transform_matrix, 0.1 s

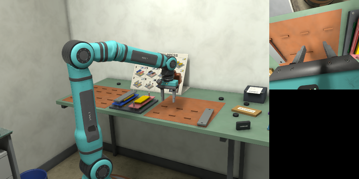R 447 -340 86, 0 1 -100, 27 96 1, 59. Base. Camera -1101 -532 683, 92 23 -32, 22 -97 -7
matrix: -0.962 0.274 0.005 0.447 0.274 0.962 0.013 -0.340 -0.001 0.014 -1.000 0.086; gripper: 0.059
base: 0.000 0.000 0.000

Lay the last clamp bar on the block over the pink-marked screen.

matrix: -0.966 0.258 0.000 0.423 0.258 0.966 0.003 -0.402 0.000 0.003 -1.000 0.082
